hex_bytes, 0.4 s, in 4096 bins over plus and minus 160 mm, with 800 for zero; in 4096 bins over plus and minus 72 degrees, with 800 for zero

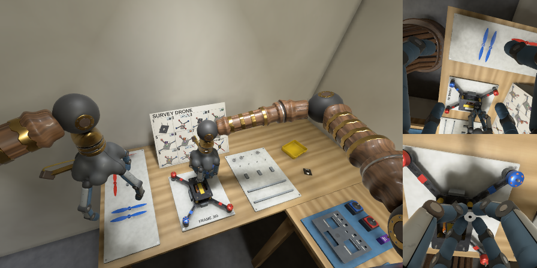R 52 765 547, 0 100 0, 95 0 -30, 18, tips 0 -18 179, 19 0 179, 0 19 180, -19 0 180. L -241 532 317, 0 100 0, -97 0 23, 150, tips 0 85 179, 85 0 179, 0 -85 179, -85 0 179. Base. Camera 852, 4 68 74, 100 -6 0

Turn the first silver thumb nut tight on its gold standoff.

808802810809800B7CFFF8008427CB7878047A87FA78B7A986F7F97A78008008008008008003B8800800800800800800800800800800800800800800800
